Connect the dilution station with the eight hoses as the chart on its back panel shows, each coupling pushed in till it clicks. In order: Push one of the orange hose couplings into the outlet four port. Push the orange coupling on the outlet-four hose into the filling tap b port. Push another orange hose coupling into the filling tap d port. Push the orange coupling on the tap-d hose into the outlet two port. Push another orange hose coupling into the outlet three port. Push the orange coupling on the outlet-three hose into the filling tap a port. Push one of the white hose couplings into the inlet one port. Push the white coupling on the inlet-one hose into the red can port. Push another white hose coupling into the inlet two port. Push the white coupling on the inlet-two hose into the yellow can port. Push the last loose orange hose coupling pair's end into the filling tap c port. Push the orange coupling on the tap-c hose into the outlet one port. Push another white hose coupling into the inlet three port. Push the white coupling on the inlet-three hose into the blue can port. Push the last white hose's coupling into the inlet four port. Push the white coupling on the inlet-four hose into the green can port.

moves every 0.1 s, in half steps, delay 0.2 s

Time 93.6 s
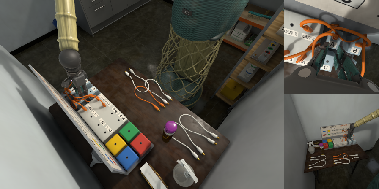C560 R408668355486598485429501571027e425539460

R516370505502506497500e516436541
R531382509505512494500e521438532
R569414517509518492500
R605450523510522490500
R624476528510522488500
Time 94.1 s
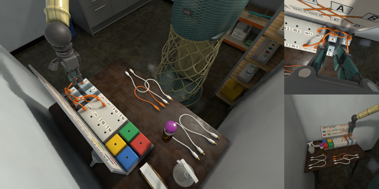C560 R416639358488599489435501576027e431523469

R629488531510524488500e535458492
R629496534510526485500e536460488
R629496534510528485500e532466489
R627494533508530483500e526472493
R627494533508530481500e523476493
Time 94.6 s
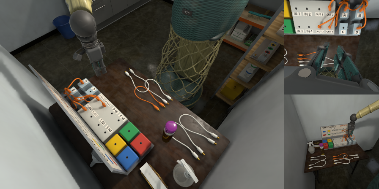C560 R450635366498600498454501589027e440511467

R627496530508530481500e520480491
R629500521508532481500e520486485
R626508496506534479500e519498464
R622516469505534478500e519510444
R617522450503534477500e520520434
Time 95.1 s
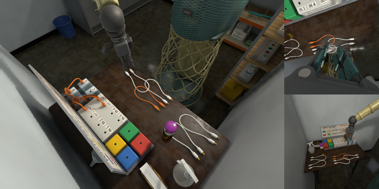C560 R484635372514599502482500598027e447505463

R616526444500534477500e504540434
R616524442498534478500e492552440
R615526443498534478500e488562442
R616526442498534478500e500554439
R614526438495534478500e506552438
